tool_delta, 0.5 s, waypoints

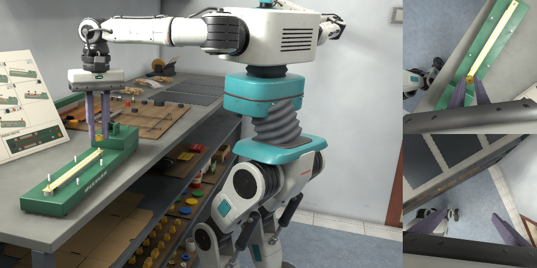R 302 229 1911, 0 100 0, 80 0 59, 128. L -246 334 1005, 1 100 0, -89 1 -46, 22. Base. Camera 428, 2 30 95, 100 -5 0

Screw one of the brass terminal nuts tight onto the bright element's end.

R500500500 L500500505500500499478 B500500500
